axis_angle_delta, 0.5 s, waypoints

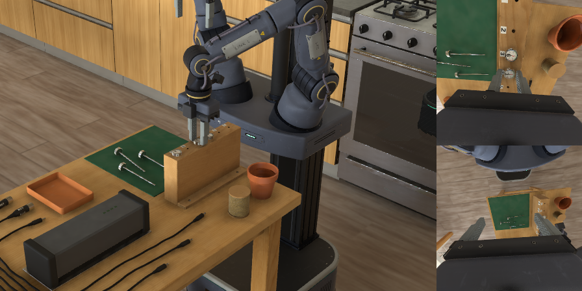R 301 -69 1221, 0 0 -100, 0 100 0, 110. L 480 126 977, 0 0 -100, -2 100 0, 30. Camera 1716 1326 1928, -64 -59 -49, -68 73 2

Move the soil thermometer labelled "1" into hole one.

right position: 0.0 0.0 0.0; rotation: 0.11 -0.99 -0.07 0.1
left position: 0.0 -0.1 1.1; rotation: -0.06 -0.98 -0.20 0.1; gripper: 0.0
